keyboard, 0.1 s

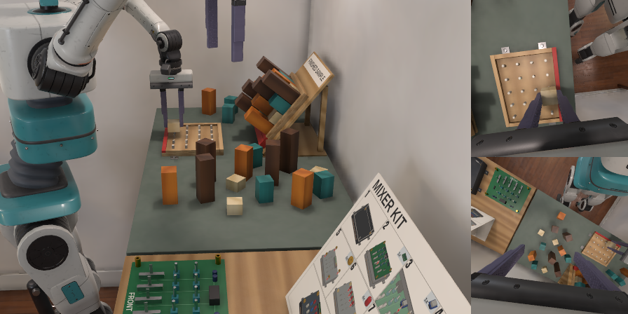R -24 283 1202, 0 100 0, -42 0 91, 128. L -193 613 1597, 1 100 -1, -100 1 -9, 37. Camera 675, 0 42 91, 100 -1 0

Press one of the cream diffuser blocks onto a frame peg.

L> r1 w8 x37
